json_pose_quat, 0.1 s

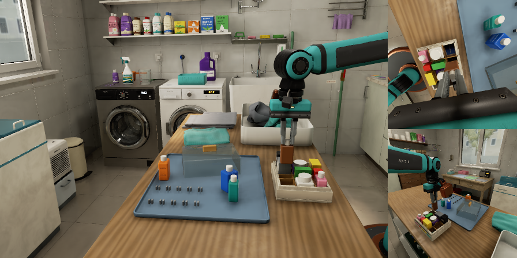R 528 236 985, 0 0 -100, 99 13 0, 15. Base. Camera 541 1150 1293, 28 -91 -29, -96 -29 -3
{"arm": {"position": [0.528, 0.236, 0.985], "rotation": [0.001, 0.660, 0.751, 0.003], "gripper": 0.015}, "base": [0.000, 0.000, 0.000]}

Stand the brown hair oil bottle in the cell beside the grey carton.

{"arm": {"position": [0.528, 0.235, 0.975], "rotation": [0.001, 0.662, 0.750, 0.002], "gripper": 0.009}}
